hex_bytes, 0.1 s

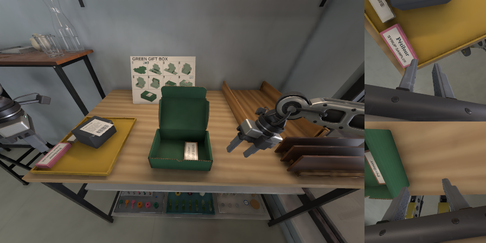R 201 360 264, -34 94 2, 94 35 -6, 60. L -473 325 261, 0 100 0, 74 -1 -67, 28. Base. Head 0 40. Camera 448, 0 64 76, 100 0 0

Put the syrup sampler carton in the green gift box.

80080080080080080073B7FB7AD8008087F9728BFA800800800800800
